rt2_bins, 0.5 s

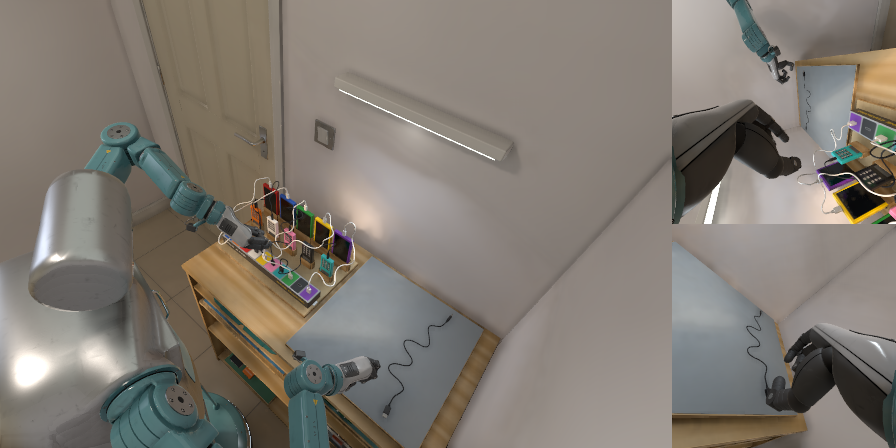R 466 -335 929, 28 -18 -94, 92 -25 31, 16, tips 17 25 106, 17 69 108, 6 43 74. L 446 86 1103, 79 -5 -62, 5 100 -1, 17, tips 15 -25 124, 15 -69 125, 6 -44 74. Base. Camera 131 -503 1843, 50 50 -71, 77 -63 9

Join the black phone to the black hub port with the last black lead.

0 134 108 122 155 136 63 214 128 128 128 128 128 128 128 128 128 131 137 128 128 128 132 211 128 128 128 128 128 128 128 128 128 128 128 128
